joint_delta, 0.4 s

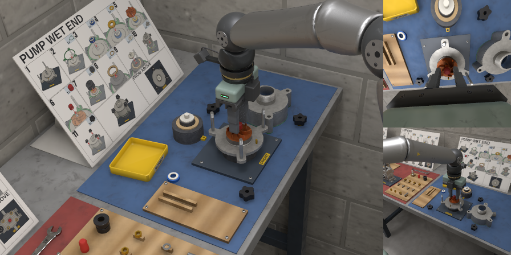R joints 43 24 21 91 -9 66 -20, 506 -244 955, 0 0 -100, 0 -100 0, 31. Torso joints 404. Camera 71 607 1714, 43 -65 -62, -87 -49 -8

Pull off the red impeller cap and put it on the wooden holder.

R497499499498497504503469
